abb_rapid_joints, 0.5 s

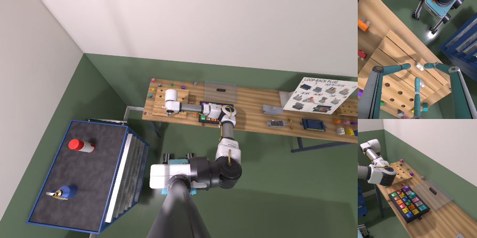R joints 63 21 -81 112 61 -93 -9, 500 61 74, 10 9 -99, -11 99 7, 43, tips 0 -28 199, 24 14 199, -24 14 200. Torso joints 448. Base. Camera 37 -7 1091, 36 0 -93, -1 -100 0
MoveAbsJ [63.4,20.6,-80.7,111.8,60.6,-93.3,-9.4], vmax, fine, tool0;
g_MoveTo 43.5;
Set_thumb [0.0,-28.4,199.2];
Set_index [24.4,14.2,199.1];
Set_middle [-24.2,13.6,199.6];
Set_torso [448.2];
Set_base [0.0,0.0,0.0];

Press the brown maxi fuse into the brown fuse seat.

MoveAbsJ [67.1,-3.2,-84.5,85.5,61.7,-86.6,-27.4], vmax, fine, tool0;
g_MoveTo 43.4;
Set_thumb [0.0,-28.1,199.4];
Set_index [23.8,13.8,199.3];
Set_middle [-24.0,13.5,199.6];
Set_base [0.1,0.0,0.0];
